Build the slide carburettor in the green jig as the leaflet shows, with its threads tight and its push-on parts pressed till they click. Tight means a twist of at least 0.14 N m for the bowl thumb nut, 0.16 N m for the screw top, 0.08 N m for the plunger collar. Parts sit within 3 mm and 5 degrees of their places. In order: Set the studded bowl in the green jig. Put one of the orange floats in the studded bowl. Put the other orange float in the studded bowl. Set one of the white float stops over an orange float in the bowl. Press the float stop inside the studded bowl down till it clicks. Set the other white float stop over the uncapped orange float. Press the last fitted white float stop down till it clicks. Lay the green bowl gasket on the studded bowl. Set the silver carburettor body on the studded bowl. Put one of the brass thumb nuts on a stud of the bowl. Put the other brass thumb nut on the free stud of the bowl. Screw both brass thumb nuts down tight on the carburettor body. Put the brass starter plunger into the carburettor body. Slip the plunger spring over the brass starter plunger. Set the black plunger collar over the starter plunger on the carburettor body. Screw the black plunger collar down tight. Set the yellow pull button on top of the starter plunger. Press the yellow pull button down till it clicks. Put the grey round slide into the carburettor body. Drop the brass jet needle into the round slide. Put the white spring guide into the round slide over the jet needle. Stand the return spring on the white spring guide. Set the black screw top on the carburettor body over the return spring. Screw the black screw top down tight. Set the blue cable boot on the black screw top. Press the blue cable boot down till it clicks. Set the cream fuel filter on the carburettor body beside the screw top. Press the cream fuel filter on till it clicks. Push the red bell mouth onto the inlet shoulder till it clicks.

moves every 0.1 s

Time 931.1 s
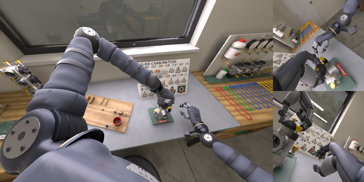C548 R580638332484570570505430571023t515528624i524566625m506566626r490540566l479539560e621594214 L546620330500600500401501488038t516481624i523427625m506428625r490457556l478458551e454532345 E532548

L500502499500492501500t500498500i500501500m500501500
L500503499499477501500t500501500i500499500m500499500e502516503
L500503500500462500500t501502500i500497500m500498500
L500502501500454500500t501503500i500496500m500497500e519521503
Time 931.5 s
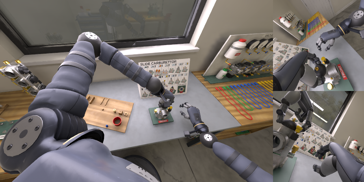C548 R580638332484570570505430571023t515528624i524566625m506566626r490540566l479539560e621594214 L546621330499600500409499458043t515483625i523425625m506425625r490457556l478458551e455538346 E532548

L500500501500452500500t501503500m500497500
L501499500501452500500i500499500e538510499
L501499499501452500500t500501500i500499500m500498500r500500503l500501501
L500499500501452500500r500501504l501502505e543511493
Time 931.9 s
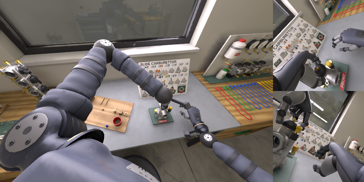C548 R580638332484570570505430571023t515528624i524566625m506566626r490540566l479539560e621594214 L546621331500600499457500410048t516486625i523422625m506422625r490457557l478458551e469544345 E532548

L499500500501452500500t500499500r500504505l500502504
L500500500501452501500i501500500r500502506l501501506e538514491
L500499499500455501500r500500504
L500500499500471501500r500499503l501500504
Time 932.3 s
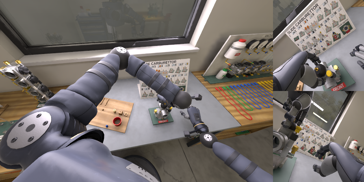C548 R580639332484570570505430571023t515528624i524566625m506566626r490540566l479539560e620595214 L546621331500600500524500403048t516485625i524422625m506422625r490459563l479461557e484550342 E532548

L499501499r500500502l500500502
hold
Lr500501501
Re501500500 L500500500500498500500t499495500i500504500m500504500e502496499
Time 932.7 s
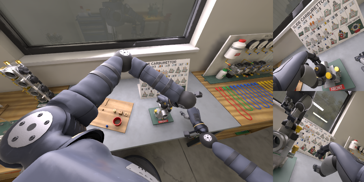C548 R580639332484570570505430571023t515528624i524566625m506566626r490540566l479539560e620595214 L546622330500600500533500406048t516485625i524422625m506422625r490460565l478461559e486551341 E532548

L500500500500489500500i500505500m500505500e509491496
L500499500500481500500t500495500i500505500m500505500e514494494
Lt500501500i500502500m500505500
L500500500500500500500t502494499m500502499
